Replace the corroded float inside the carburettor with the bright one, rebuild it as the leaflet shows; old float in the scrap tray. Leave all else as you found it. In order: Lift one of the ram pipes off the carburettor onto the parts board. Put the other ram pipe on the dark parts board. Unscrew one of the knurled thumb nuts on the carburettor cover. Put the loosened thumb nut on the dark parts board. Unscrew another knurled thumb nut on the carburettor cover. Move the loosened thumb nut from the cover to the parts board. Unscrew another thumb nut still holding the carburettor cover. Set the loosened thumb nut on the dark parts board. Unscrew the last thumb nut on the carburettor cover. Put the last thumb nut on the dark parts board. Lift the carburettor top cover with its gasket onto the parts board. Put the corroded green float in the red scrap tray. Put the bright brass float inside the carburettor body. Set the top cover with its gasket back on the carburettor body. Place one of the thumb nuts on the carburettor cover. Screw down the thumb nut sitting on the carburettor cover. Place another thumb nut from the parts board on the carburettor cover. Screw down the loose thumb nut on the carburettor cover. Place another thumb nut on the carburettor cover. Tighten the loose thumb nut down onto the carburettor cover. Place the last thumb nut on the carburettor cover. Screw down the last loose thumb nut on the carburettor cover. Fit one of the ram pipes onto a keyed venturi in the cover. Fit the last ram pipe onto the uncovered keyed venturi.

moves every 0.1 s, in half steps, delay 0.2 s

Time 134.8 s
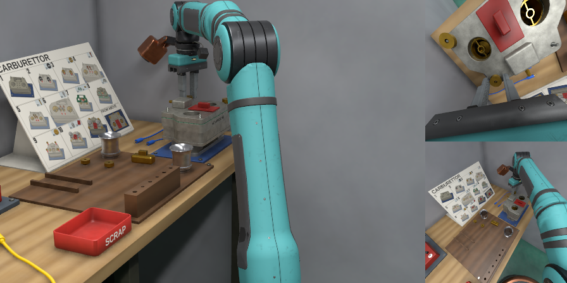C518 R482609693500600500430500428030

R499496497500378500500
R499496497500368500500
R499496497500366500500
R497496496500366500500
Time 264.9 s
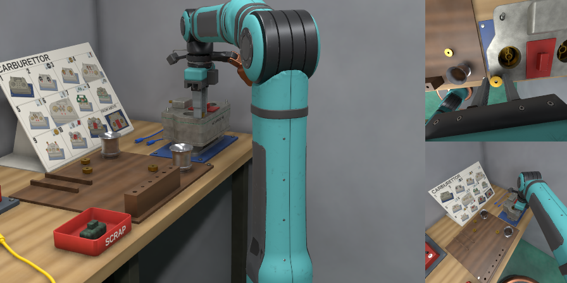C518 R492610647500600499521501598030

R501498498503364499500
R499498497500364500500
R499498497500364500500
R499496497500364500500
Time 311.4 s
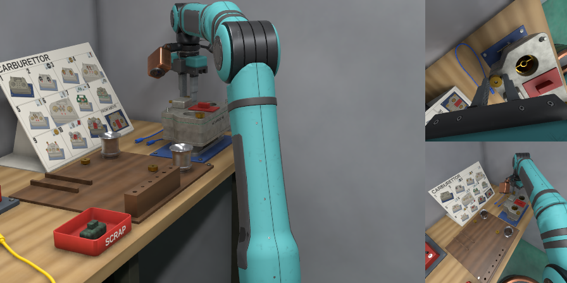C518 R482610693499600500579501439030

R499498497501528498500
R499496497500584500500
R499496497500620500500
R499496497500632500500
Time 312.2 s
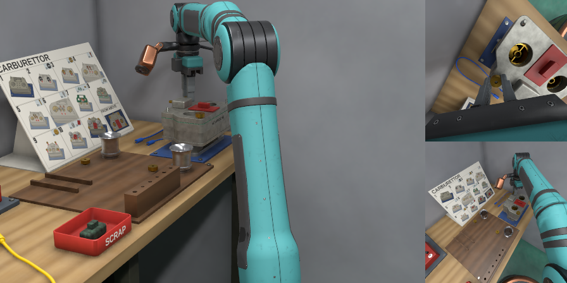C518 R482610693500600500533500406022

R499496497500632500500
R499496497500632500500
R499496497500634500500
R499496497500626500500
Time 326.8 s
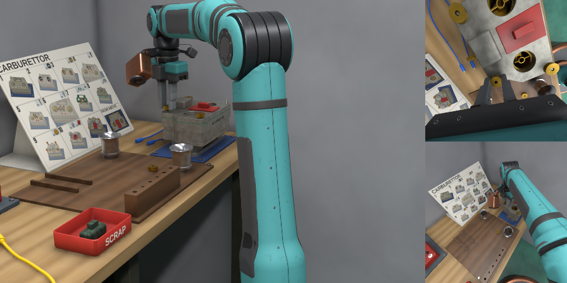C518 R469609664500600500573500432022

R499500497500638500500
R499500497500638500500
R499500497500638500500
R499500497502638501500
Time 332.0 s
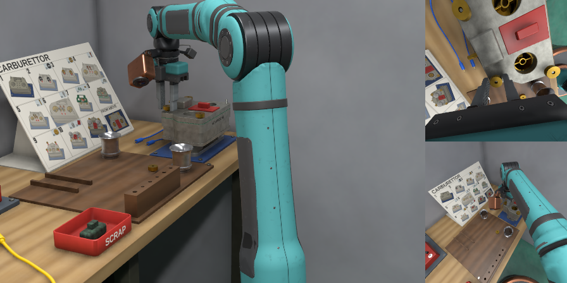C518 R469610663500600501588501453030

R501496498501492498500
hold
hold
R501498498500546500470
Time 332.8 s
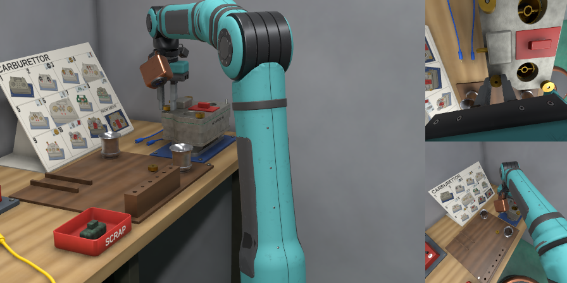C518 R469610663500600500593500464022

R499498497502638501500
R499498497502638501500
R499498497502636501500
R499498497502636501500
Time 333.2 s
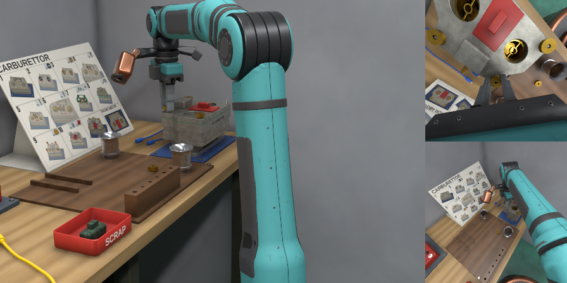C518 R469610663500600500539500408022

R499498497502636501500
R499498497502636501500
R499498497502636501500
R499498497502636501500
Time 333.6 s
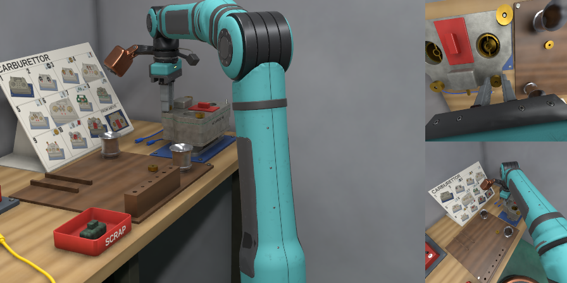C518 R469610663500600500461500408022

R499498497500638500500
R499498497500638500500
R499498497500636500500
R499498497501636498500
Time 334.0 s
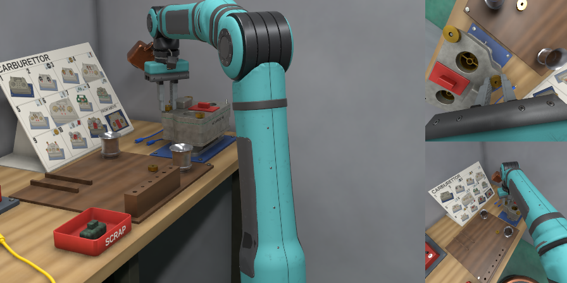C518 R469610663500600500407500464022

R499498497501636498500
R499498497500636500500
R499498497500636500500
R501498498500636500500
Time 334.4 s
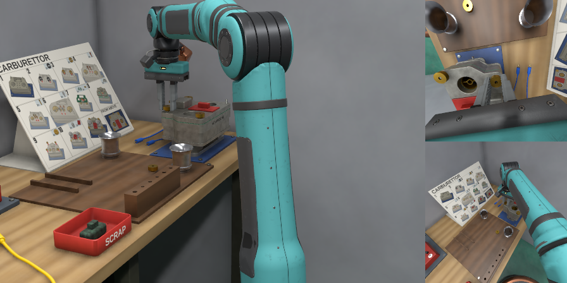C518 R469610663500600500410500543022

R501498498500636500500
R501498498500638500500
R499498497500638500500
R499498497500636500500
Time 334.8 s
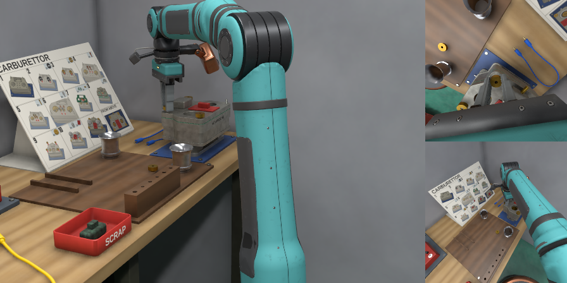C518 R469610663500600500468500595022

R499498497500636500500
R499498497500634500500
R499498497500604500500
R501498498500560500510
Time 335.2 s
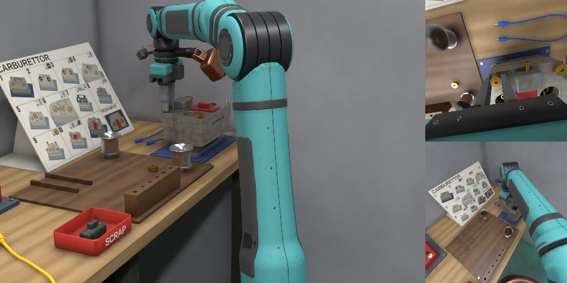C518 R469610663500600500546500589022

R501498498500492500508
R501498498500430500500
R499498497500386500500
R499498497500368500500
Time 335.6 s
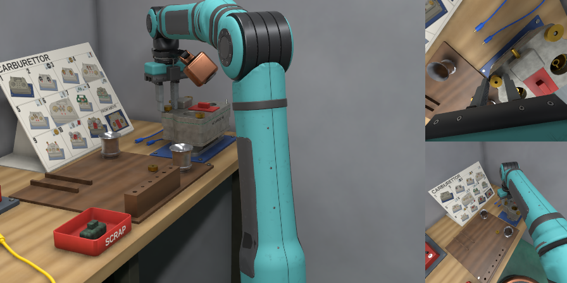C518 R469610664500600500579500561030

R499498497500364500500
R501498498500362500500
R501496498500362500500
R501496498502364501500
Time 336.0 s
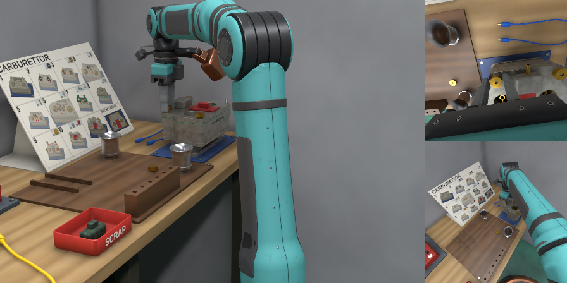C518 R469610663500600500521500598030

R499496497502364501500
R500498496502364501500
R499498497503364499500
R501498498502364501500
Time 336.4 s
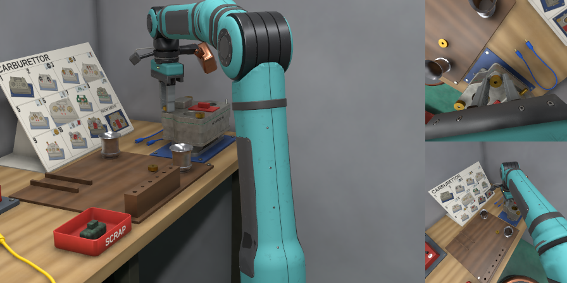C518 R469610664500600500444500583030

R501496498502364501500
R501496498500364500500
R501498498500364500500
R501498498500362500500
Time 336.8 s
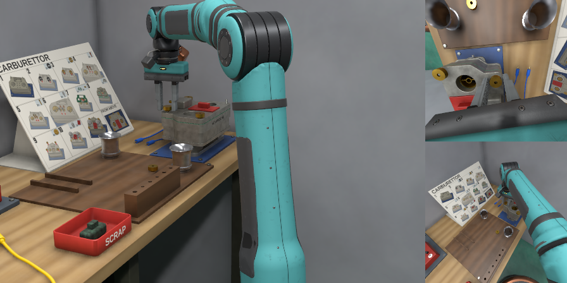C518 R469610664500600500401500517030

R501498498500362500500
R501496498500364500500
R499498497500364500500
R499498497499364502500
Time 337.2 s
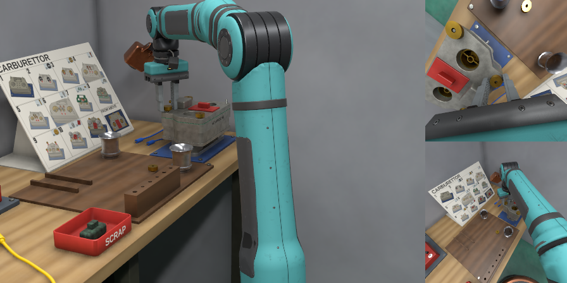C518 R469610664500600500420500440030

R499498497499364502500
R501498498500364500500
R501498498500364500500
R501498498500364500500
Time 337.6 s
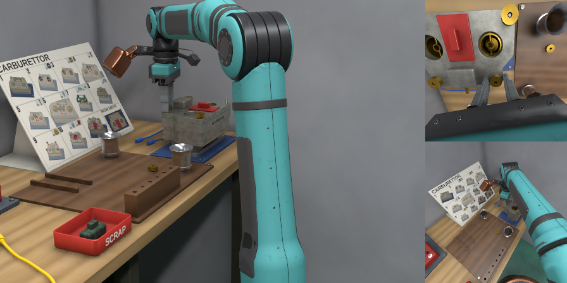C518 R469610663500600500487500401030

R501496498498364499500
R501498498499364497500
R499498497499364497500
R499498497500384500500
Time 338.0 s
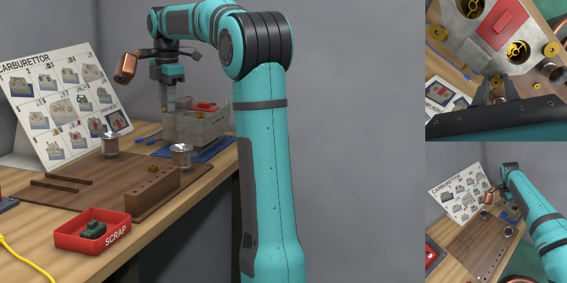C518 R469610664499600500562501422030

R499496497500426500500
R501496498500466500500
hold
hold
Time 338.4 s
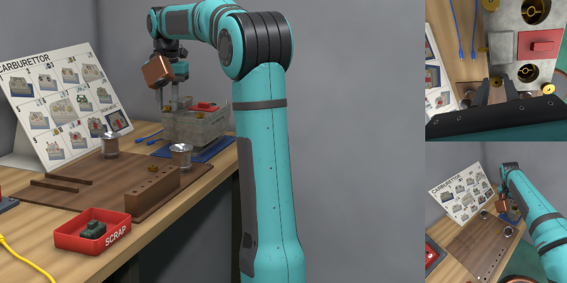C518 R469610664500600500598500480030

hold
R501498498500546500470
R501498498500590500500
R499498497500626500500
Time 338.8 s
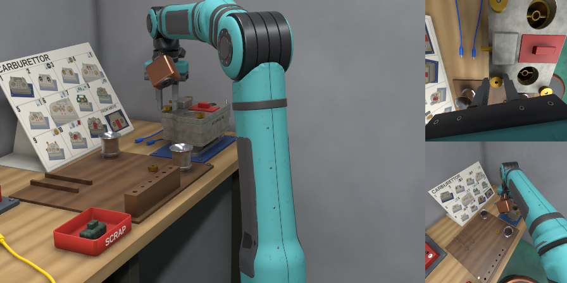C518 R469610664500600500599500484030

R499498497500634500500
R499498497500636500500
R499498497500638500500
R499498497500638500500
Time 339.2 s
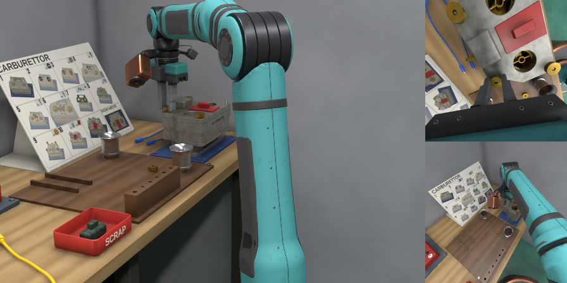C518 R469610664500600500572500431022

R499498497500636500500
R499498497500636500500
R499498497500636500500
R499498497500636500500
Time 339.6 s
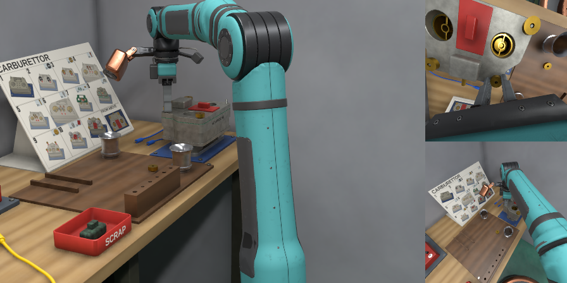C518 R469610663500600500500500400022

R499498497502636501500
R499498497502636501500
R499498497500638500500
R499498497500638500500
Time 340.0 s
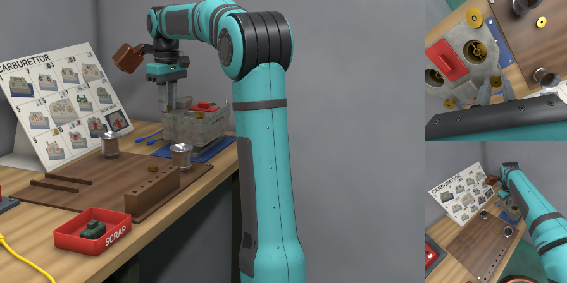C518 R469610663500600500428500430022

R499498497500636500500
R499498497500636500500
R501498498500636500500
R501498498500636500500
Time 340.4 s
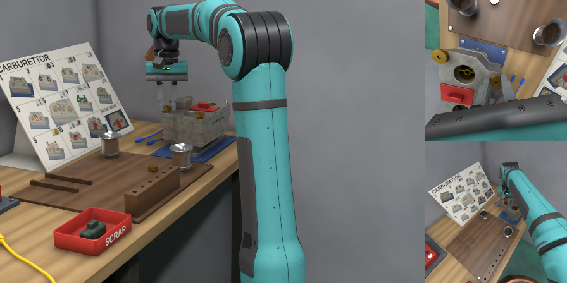C518 R469610663500600500400500504022

R501498498500636500500
R501498498500636500500
R499498497500638500500
R499498497500638500500
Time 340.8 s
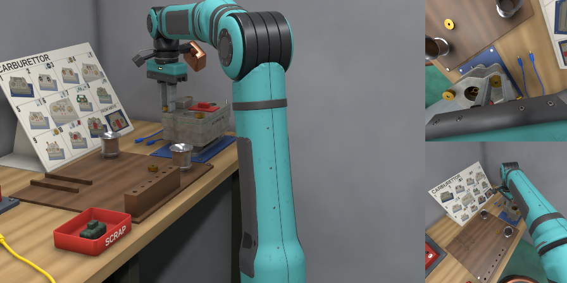C518 R469610663500600500433500575022

R499498497500636500500
R501498498500636500500
R501498498500636500500
R501498498500636500500
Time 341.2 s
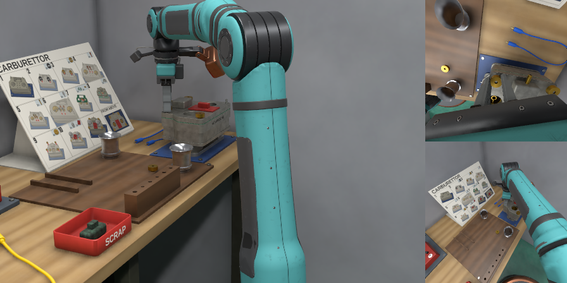C518 R469610663500600500508500600022

R501498498500604500500
R499498497500560500510
R499498497500490500508
R499498497500430500500
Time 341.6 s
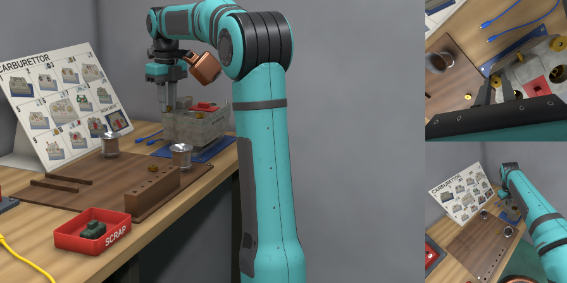C518 R469610664500600501575500566022

R501498498500386500500
R501498498500368500500
R501498498500364500500
R499496497500362500500
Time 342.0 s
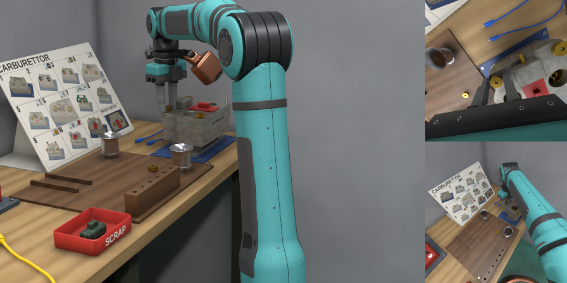C518 R469610663500600500558500582030

R499496497500362500500
R501496498500364500500
R501498498502364501500
R501498498502364501500
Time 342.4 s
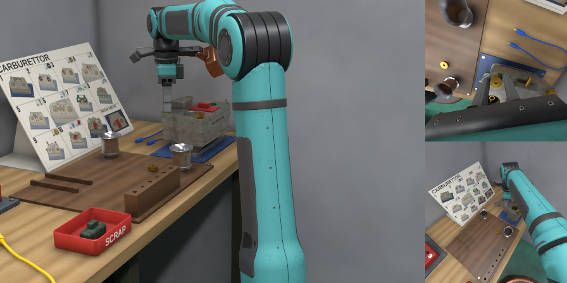C518 R469610664500600499481501598030

R500498496502364501500
R500496496502364501500
R501496498502364501500
R501496498502364501500
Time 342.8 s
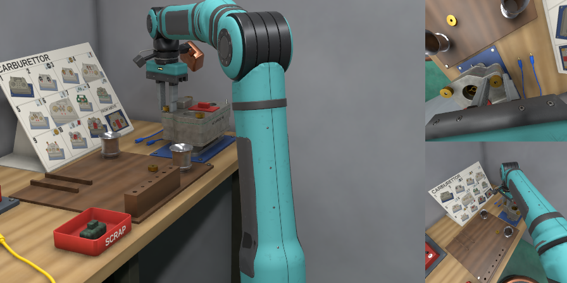C518 R469610664500600500416500554030

R501498498500364500500
R499498497500364500500
R501498498500362500500
R501498498500362500500
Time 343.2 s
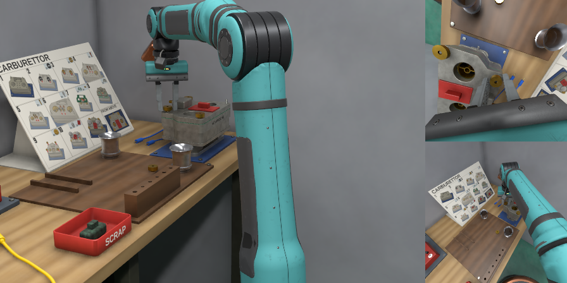C518 R469610663500600500403500477030

R501498498500364500500
R501498498500364500500
R501498498499364502500
R501498498500364500500
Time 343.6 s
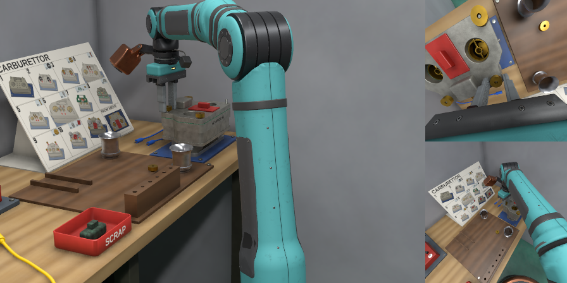C518 R469610663501600500449501414030

R499498497498364499500
R499498497498364499500
R499496497498364499500
R501496498500364500500
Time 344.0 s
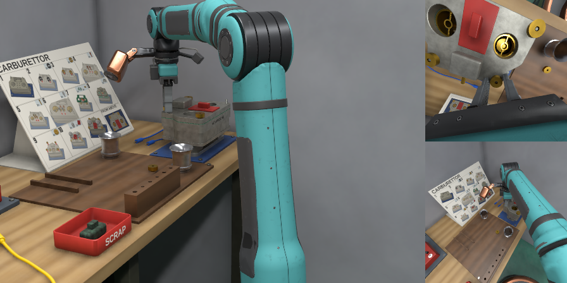C518 R469610664500600501527501404030

R501496498500364500500
R501498498500384500500
R499498497500426500500
R499498497500466500500
